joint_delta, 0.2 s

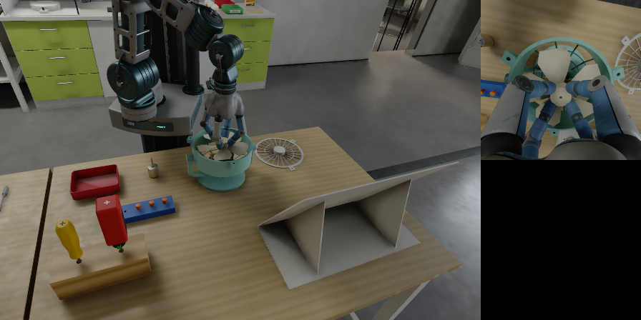R joints -15 -57 1 123 0 56 -6, 314 328 151, 0 0 -100, 20 98 0, 29, tips 0 -24 157, 24 0 157, 0 24 157, -24 0 157. Torso joints 569. Base. Camera 1036 395 654, -78 -1 -62, -7 99 8

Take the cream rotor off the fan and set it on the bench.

R493508477463501559499485t500512495i482500492m500482491r518500491
